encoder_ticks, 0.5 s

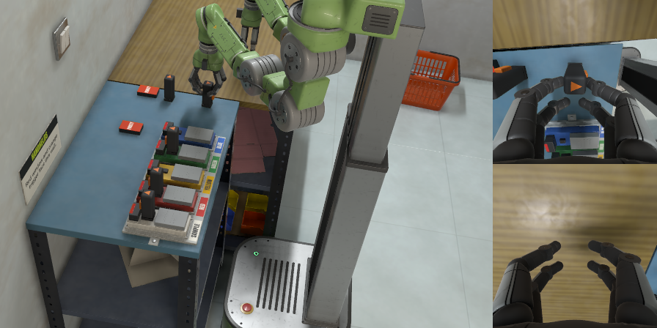R joints 55 -34 82 61 127 139 -18, 287 -489 88, 0 0 -100, -1 100 0, 41, tips 19 -29 146, 18 28 147, -18 28 147, -18 -28 146. L joints -53 7 67 23 41 -120 89, 382 -202 76, 0 0 -100, -100 9 0, 27, tips 18 21 147, 18 -22 147, -18 -15 145, -18 14 144. Torso joints 770. Base. Camera 122 1393 1226, 5 -74 -67, -99 -14 9
2672,1663,2976,2737,3494,3627,1838,41,19,-29,146,18,28,147,-18,28,147,-18,-28,146,1445,2128,2806,2315,2511,683,3057,27,18,21,147,18,-22,147,-18,-15,145,-18,14,144,770,0,0,2048

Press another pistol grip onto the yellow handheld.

2672,1662,2976,2738,3494,3627,1838,41,19,-28,146,18,28,147,-18,28,147,-18,-28,146,1445,2106,2841,2319,2526,654,3051,10,18,-8,132,18,19,124,-18,17,128,-18,-17,128,770,0,0,2048
